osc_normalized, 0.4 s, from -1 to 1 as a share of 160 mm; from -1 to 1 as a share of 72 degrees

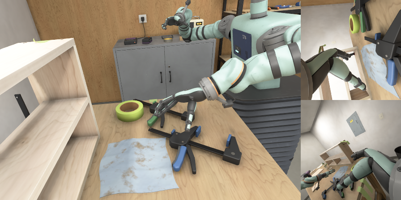R 416 -48 300, -13 97 -19, 99 14 1, 81, tips 13 -10 103, 18 89 104, 3 90 105. L 501 453 116, 57 53 -62, -73 68 -9, 81, tips 13 10 103, 18 -89 104, 3 -90 105. Camera 549 881 422, 2 -88 -48, -100 3 -8

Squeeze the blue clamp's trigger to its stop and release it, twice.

[0.000, 0.000, 0.000, 0.000, 0.000, 0.000, -1.00, 0.000, 0.000, 0.000, 0.000, 0.000, 0.000, 0.000, 0.000, 0.000, -0.187, 0.216, -0.264, -0.062, 0.107, 0.203, -1.00, 0.000, 0.000, 0.000, 0.000, 0.000, 0.000, 0.000, 0.000, 0.000]
